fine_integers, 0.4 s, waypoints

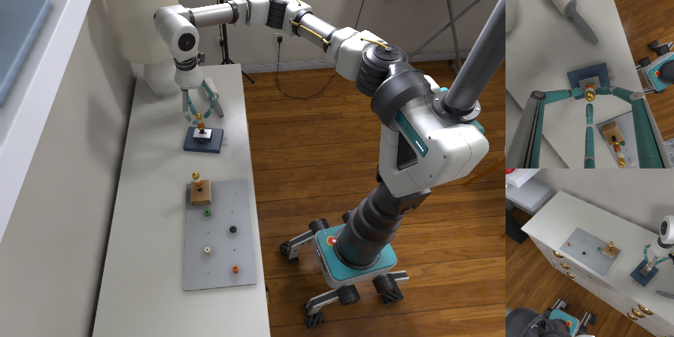R 525 -405 935, 0 0 -100, -41 91 0, 32, tips 0 -23 199, 19 11 200, -20 11 199. Camera 533 337 1689, -14 -54 -83, -96 26 -1
52520,-40504,93519,6639,-30680,-35,3241,0,-2256,19910,1940,1148,19988,-1980,1111,19942

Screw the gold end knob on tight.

52450,-40563,93536,14144,-28012,-56,3245,0,-2250,19913,2008,1153,19999,-1982,1168,19932
